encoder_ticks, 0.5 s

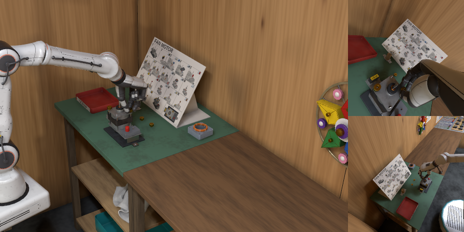R joints 8 3 109 11 36 -41, 649 -25 130, 4 0 -100, 99 16 4, 7, tips 23 52 176, 35 80 178, 9 81 177, -14 57 83, -30 57 75. Torso joints 366. Camera -600 -1577 1217, 61 62 -49, 72 -69 2
2142,2088,3288,2174,2460,1583,7,23,52,176,35,80,178,9,81,177,-14,57,83,-30,57,75,366

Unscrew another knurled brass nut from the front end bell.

2203,2151,3215,2325,2651,1127,0,24,84,163,31,64,172,8,67,171,-14,60,79,-30,59,72,366
